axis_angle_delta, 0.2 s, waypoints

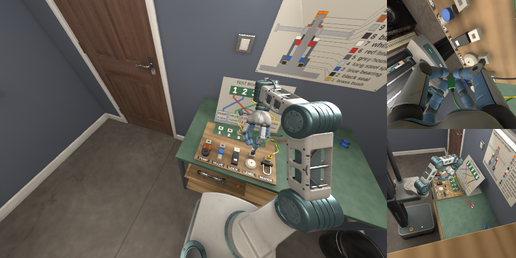R 416 28 170, -67 -5 -74, 23 -96 -15, 26, tips 0 -21 155, 18 0 155, 0 24 157, -23 0 157. Base. Head 20 52. Camera 11 188 704, 58 21 -79, 33 -94 0

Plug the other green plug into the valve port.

position: 1.0 3.4 0.0; rotation: -0.69 -0.17 -0.71 14.9; gripper: 1.1; thumb: 0.0 0.0 0.0; index: 0.0 0.0 0.0; middle: 0.0 -0.5 -0.2; ring: 0.5 0.0 -0.2
base: 0.0 0.0 0.0
